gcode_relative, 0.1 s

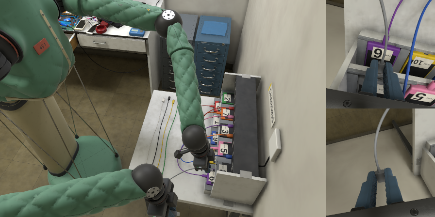R 777 -488 237, 31 1 -95, -2 100 0, 15. L 872 -248 123, 31 1 -95, -3 100 0, 11. Base. Camera 842 -772 1080, -17 63 -76, 97 23 -3

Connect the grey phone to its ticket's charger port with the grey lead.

T1 G91 G1 X0.0 Y0.0 Z0.0 A0.0 B0.0 C0.0 S0.0
T2 G91 G1 X2.6 Y1.6 Z0.0 A0.0 B0.0 C0.0 S0.0
